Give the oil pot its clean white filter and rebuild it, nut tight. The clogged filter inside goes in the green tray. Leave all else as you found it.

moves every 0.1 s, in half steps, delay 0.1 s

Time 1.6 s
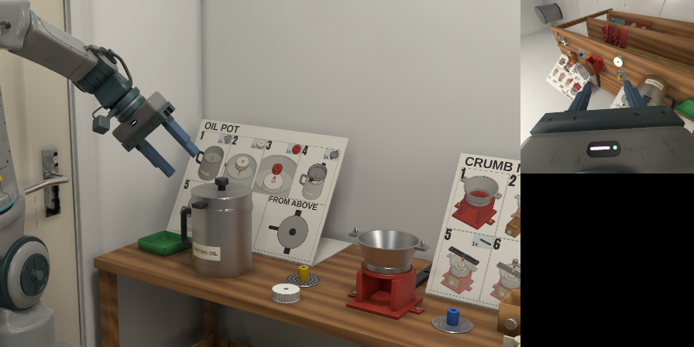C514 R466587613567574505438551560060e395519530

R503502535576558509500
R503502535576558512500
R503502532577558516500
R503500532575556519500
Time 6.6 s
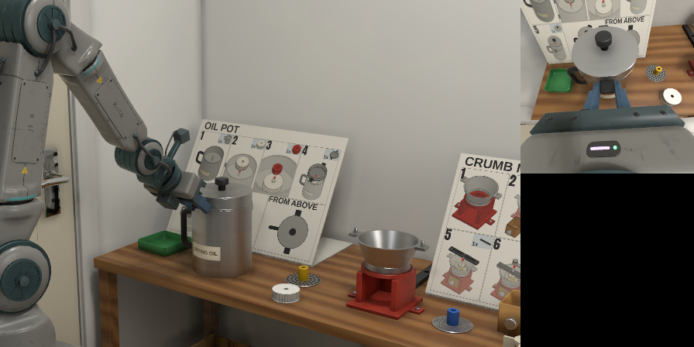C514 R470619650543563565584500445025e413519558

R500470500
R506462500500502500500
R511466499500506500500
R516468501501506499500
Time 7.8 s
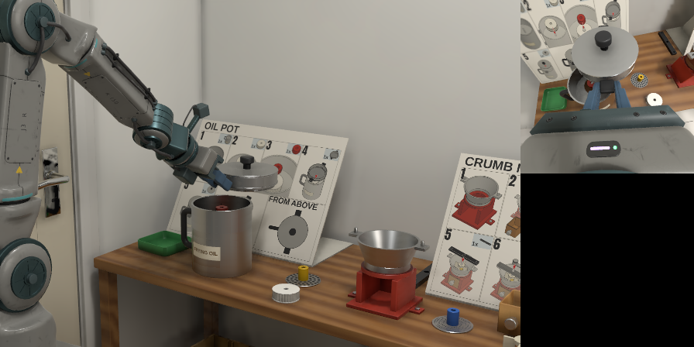C514 R483607650553564556573500431025e411519557

R564498498500522500500e515508537
R593504498501530499500
R615506501501532499500
R623508498501528499500
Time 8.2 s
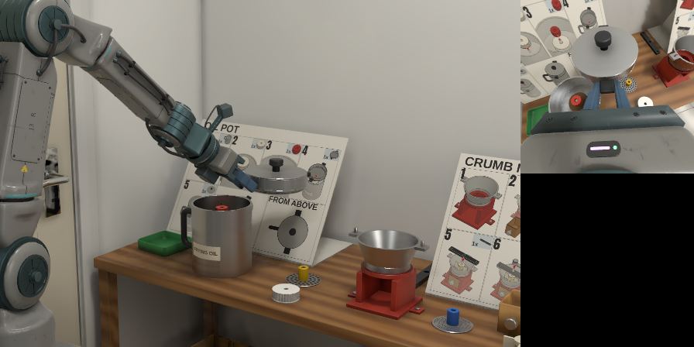C514 R504609650563564543556500417025e416522568

R622506499503516497500
R620506501
R613520502503496497500
R603542502501492499500
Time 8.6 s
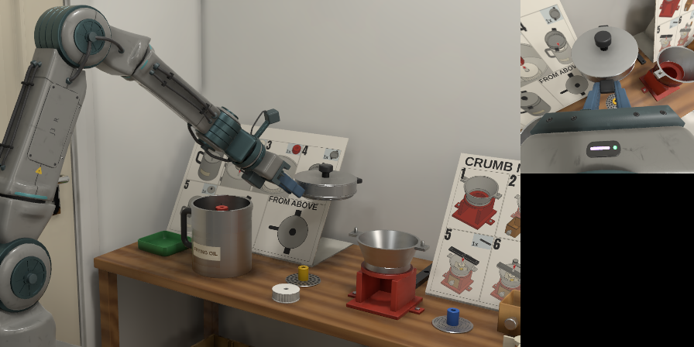C514 R525612650566563541553500415025e429528577

R578562503501492499500
R553570504e512552591
R530566508501496496500e501554589
R524582500501498499500e503562589
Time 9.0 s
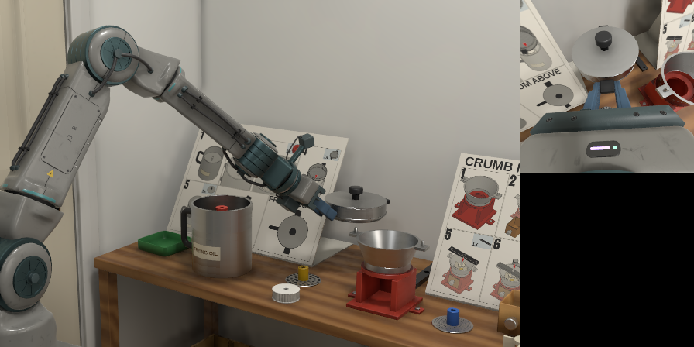C514 R537627651564563544556500417025e435538593

R517600502e502576599
R510602504e503578589
R506588500e502570569
R501556499e501546541
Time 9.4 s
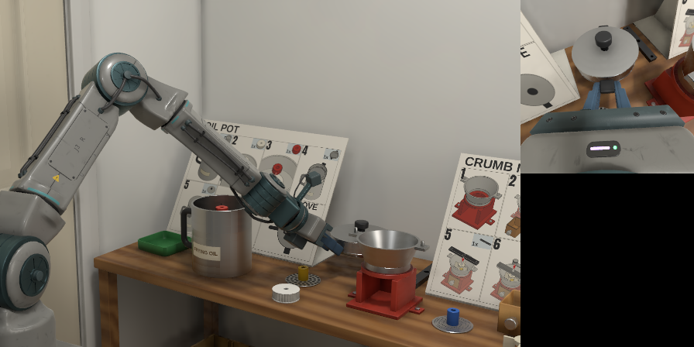C514 R540648651564563545557500418025e436553610

R499524499e498520520
hold
hold
R500508500
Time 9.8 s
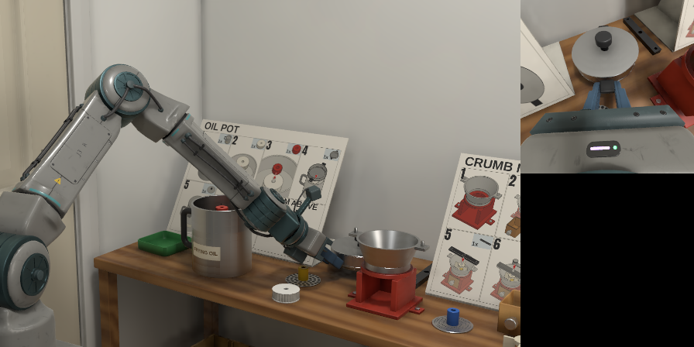C514 R540650651564563545557500418025e436555612

R500518500
R500524500
R499522501499500499521
R500512500
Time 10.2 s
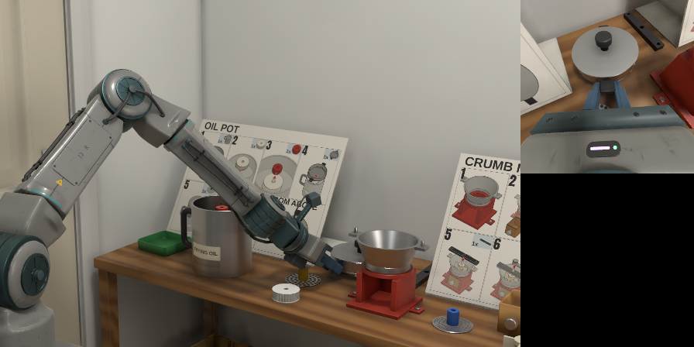C514 R540654651564563544557500418043e436559615

hold
hold
hold
hold
R497464500
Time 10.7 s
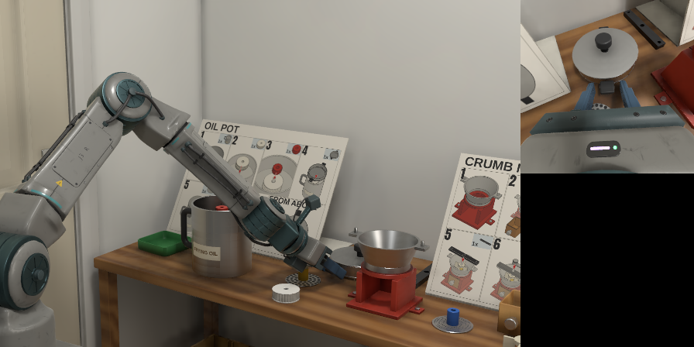C514 R540654651564563544557500418046e436559615

R494426500501498501500
R486396501503496503500
R476394503505492507504
R458396514508486512500
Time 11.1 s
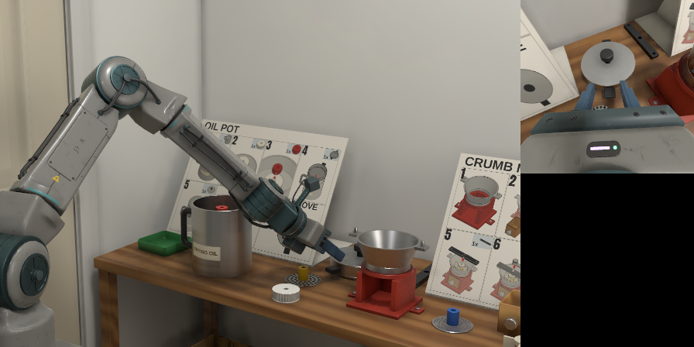C514 R537637652561563547559502420050e435544601

R443400519512478516500e504424382
R426418528515472522500e491446411
R408440536516468527500
R396458538510466533500
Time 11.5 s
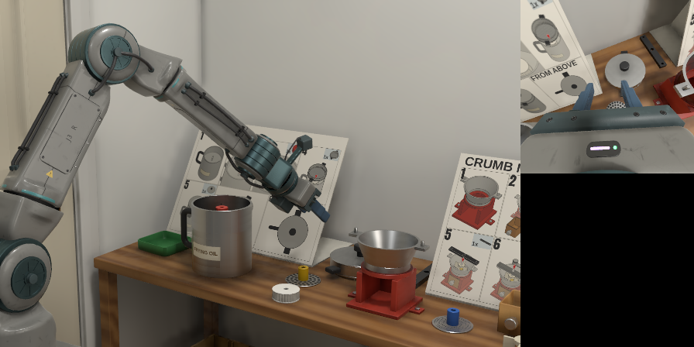C514 R523619657542565563571519432050e434532583

R389466537499470537500
R394472531482478535500
R404478526468484530500
R422484518457492524500
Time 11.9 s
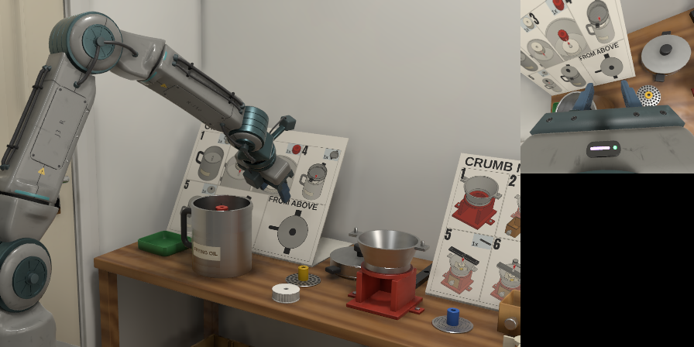C514 R503613663518576563576530442050e426529582

R435488512453498520500
R444490509451502515500
R446492506448502513500
R449496506450502511500
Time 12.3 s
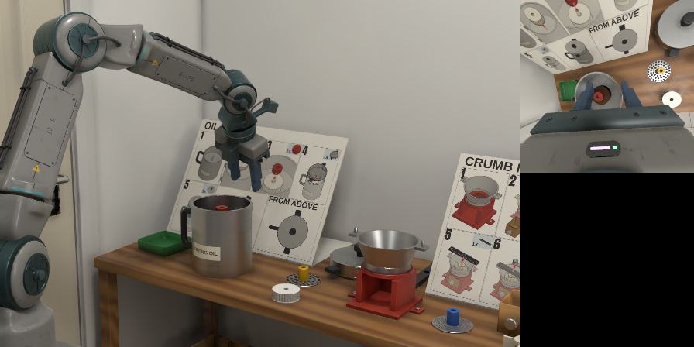C514 R489609665506595531573517434050e419532591

R452504505451504513500e477546579
R460522502459504509500e473552581
R468534506469500507500e475550569
R482526502483500504500e487532539
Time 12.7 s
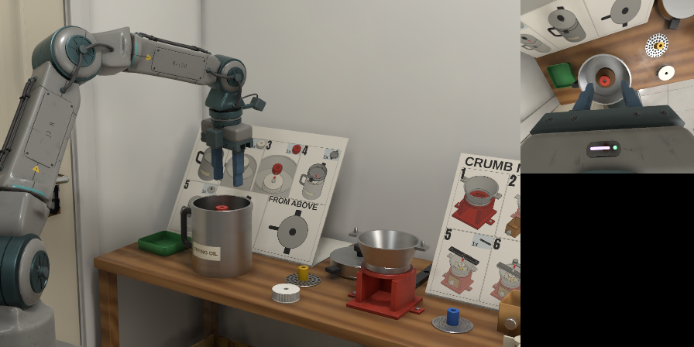C514 R480613666501600503571501430050e415541606

hold
hold
hold
hold
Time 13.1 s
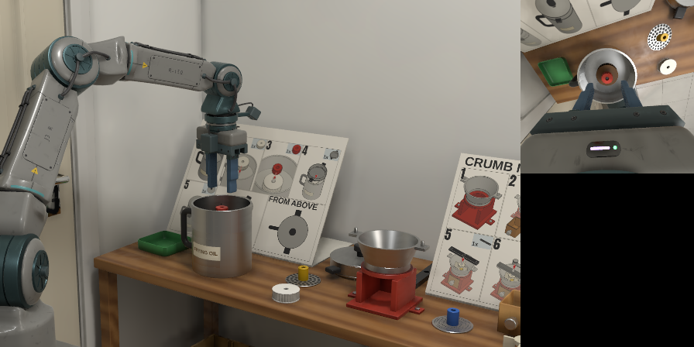C514 R480614666500600500571500430050e414543607

hold
hold
R500524500500500500490
R497546500
R499552501
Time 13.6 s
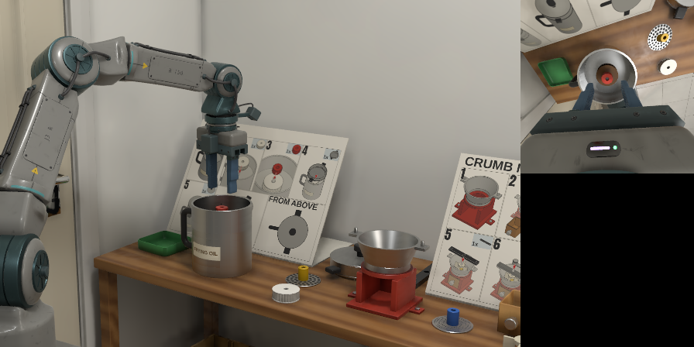C514 R480618665500600500571500430040e414544608

R499542501
R500534500
R500530500
R500518500
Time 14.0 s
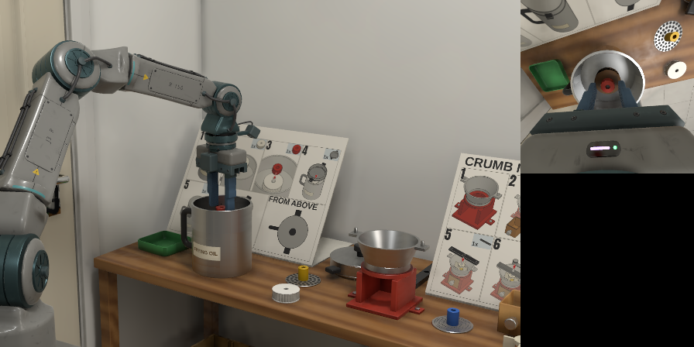C514 R479626666500600500571500430040e414545610

hold
hold
R500498500500500500460
R500500500
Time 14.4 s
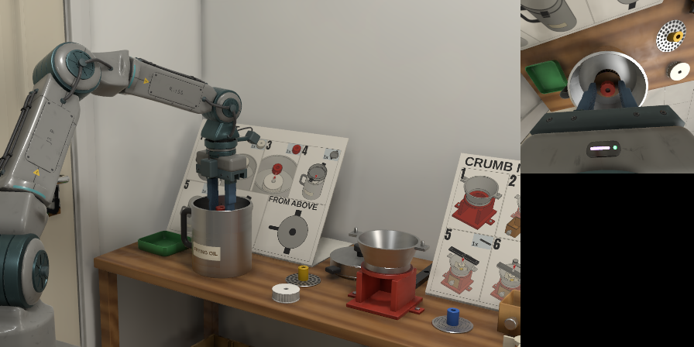C514 R480627666500600500571500430040e414546610

hold
hold
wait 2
R500502500500456500500
R500504500500410500500
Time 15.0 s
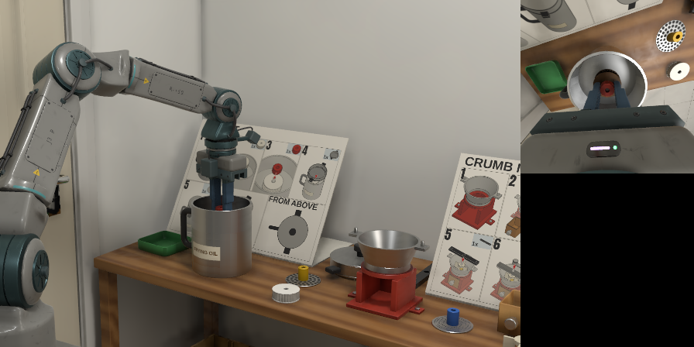C514 R480627666500600500573500431024e415545610

R500504500500386500500
R500504500499384499500
R500504500499384499500
R500504500499382499500
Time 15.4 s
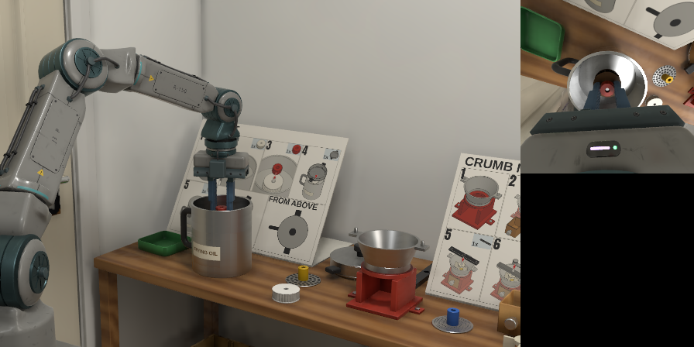C514 R480627666500600500599500514024e419542606

R500504500499382499500
R500504500500382500500
R500504500500384500500
R500504500500384500500
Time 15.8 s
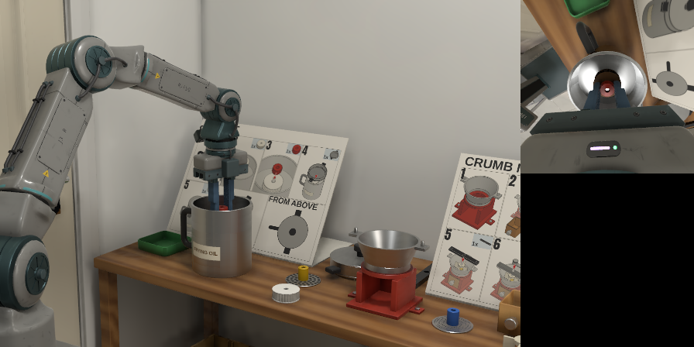C514 R479627666500600500555500583024e424541602

R501504501499382499500
R501504501499382499500
R501504501499382499500
R501504501499382499500
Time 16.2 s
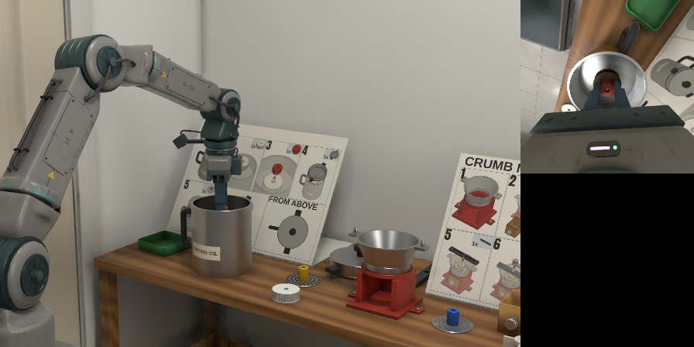C514 R479627665500600500486500599024e429539598

R501504501499382499500
R501504501499384499500
R501504501499384499500
R501504501499382499500
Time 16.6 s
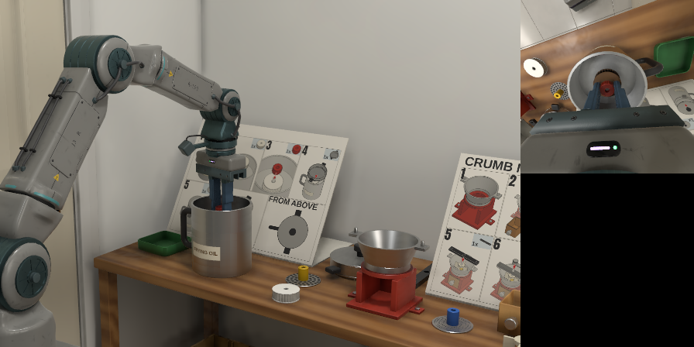C514 R479627665500600500417500556024e433539595

R501506501499382499500
R501506501499382499500
R500506503499384499500
R500506503499384499500
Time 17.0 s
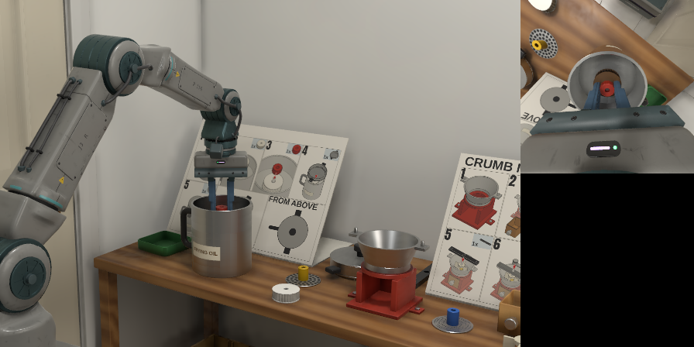C514 R480627665500600500403500475024e438539592

R500506503499382499500
R500506503499382499500
R500506503499382501500
R499506501499382501500
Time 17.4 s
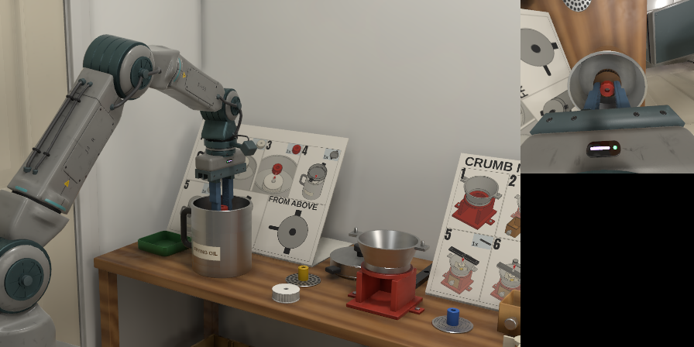C514 R480627665500600500463500407024e443540590

R499506501500382500500
R499506501499382499500
R499506501497384500500
R499506501497384500500
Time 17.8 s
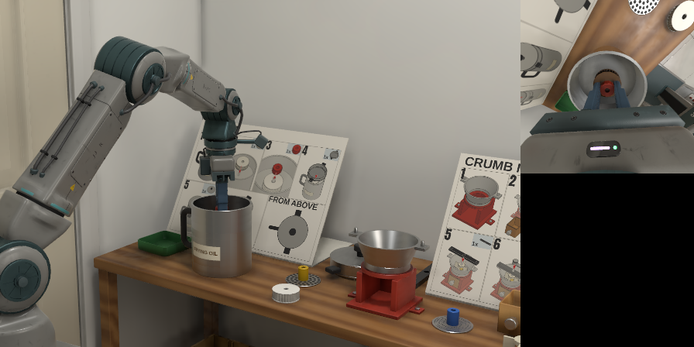C514 R480627665501600500535500406024e448541587

R499506501499382501500
R500508500499390501512
R500508500500428500500e526512489
hold
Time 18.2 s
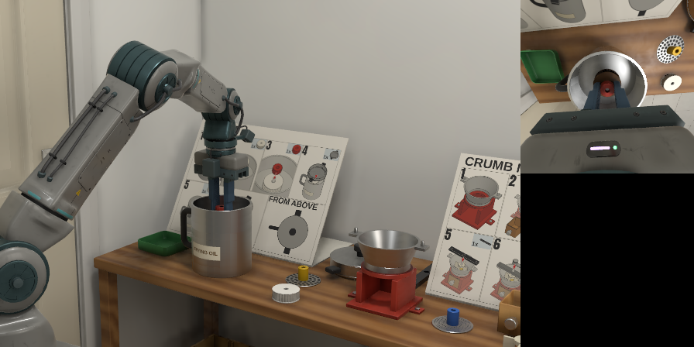C514 R480627666500600500591500458036e453544584

R500500500500496500500
hold
hold
hold
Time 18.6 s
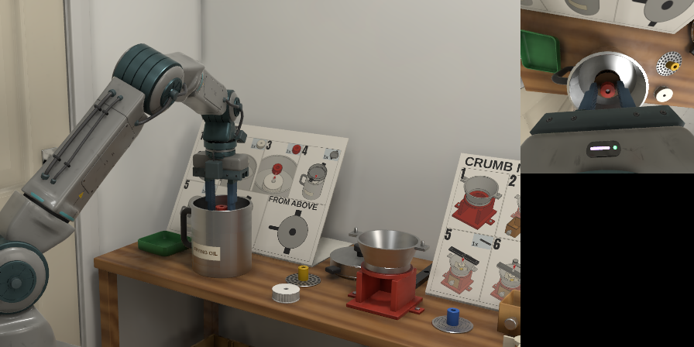C514 R479628666500600500593500463036e454544584

R500500500500546500500
R500500500500592500500
R500498500503616500500
R500498500503616500500
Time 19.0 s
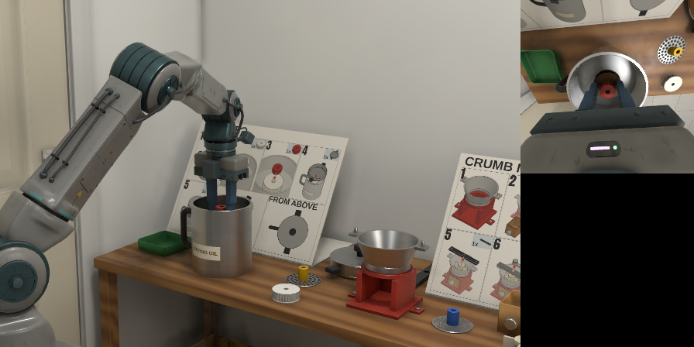C514 R480628666500600500570500429036e450542586

R501498499501616501500
R500500500500616500500
R500500500500616500500
R499498499501616501500
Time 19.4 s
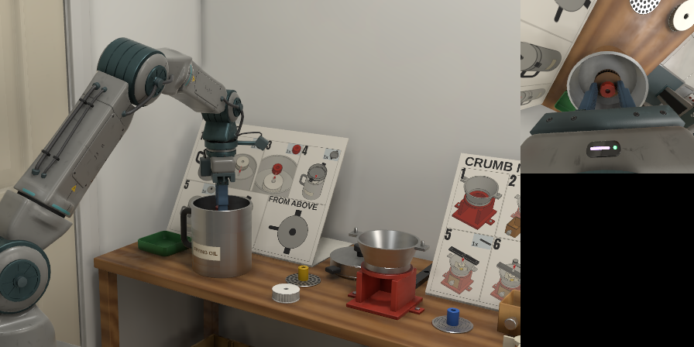C514 R480628666500600500494500400036e445541589

R500498500501618501500
R500500500500618500500
R500500500500616500500
R500498500501616499500
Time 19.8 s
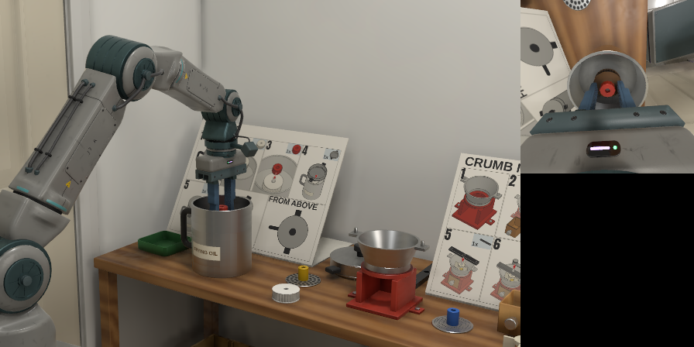C514 R480627666500600500422500438036e440540591

R500498500501616499500
R500500500501616501500
R500500500501616501500
R501500499501616501500
